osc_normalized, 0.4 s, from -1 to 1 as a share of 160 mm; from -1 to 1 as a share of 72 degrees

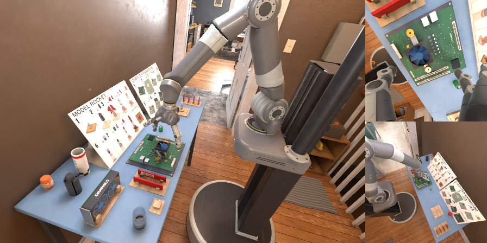R 489 102 113, 4 -2 -100, 89 -44 5, 147, tips 0 -86 176, 30 125 157, 0 84 178, -30 122 159. Base. Camera 283 764 672, 16 -82 -55, -96 -26 11

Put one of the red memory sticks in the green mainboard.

[-0.022, 0.617, 0.063, 0.007, 0.008, 0.208, -0.93, 0.000, 0.000, 0.000, 0.000, 0.000, 0.000, 0.000, 0.000, 0.000, 0.000, 0.000, 0.000, 0.000, 0.000, 0.000]
